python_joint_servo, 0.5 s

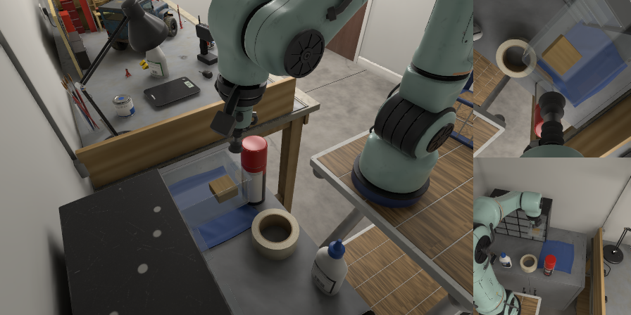R joints -1 -2 0 123 -1 51 121, 652 -125 324, 14 -1 -99, 86 -50 12, 40. Camera 813 197 647, -33 -65 -69, -87 49 -5
arm.servo_j([-0.011, -0.031, 0.004, 2.139, -0.012, 0.897, 2.115])
arm.gripper.move(0.040)

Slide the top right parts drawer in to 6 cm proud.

arm.servo_j([0.020, -0.156, 0.053, 2.468, -0.095, 0.430, 2.205])
